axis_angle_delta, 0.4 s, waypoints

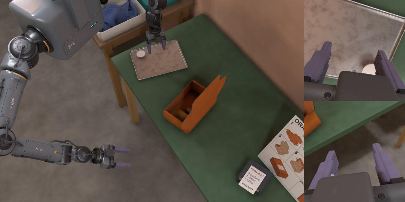R 458 -234 189, 63 60 -50, 69 -72 0, 60. L 158 385 130, 13 -15 -98, -55 -83 6, 74. Base. Camera 980 -588 1618, -36 39 -85, 80 60 -7

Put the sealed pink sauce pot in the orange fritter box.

right position: 0.0 0.0 0.0; rotation: -0.73 0.39 -0.56 0.1
left position: -12.3 -0.1 -1.3; rotation: 0.27 -0.13 -0.96 9.4
base: 0.0 0.0 0.0
